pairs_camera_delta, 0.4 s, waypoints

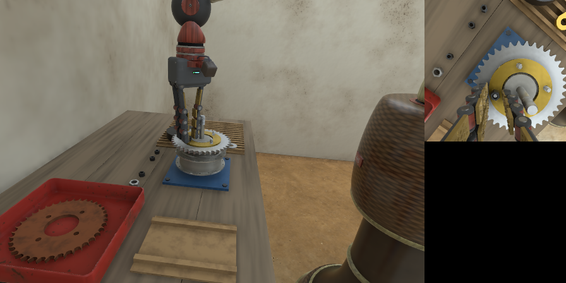R -59 -25 611, -6 92 40, 81 -19 56, 22. Camera 356, 6 -91 -40

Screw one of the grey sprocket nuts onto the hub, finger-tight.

position x=-1 y=+1 z=+1 rotation rx=+3.0 ry=-49.3 rz=-21.8
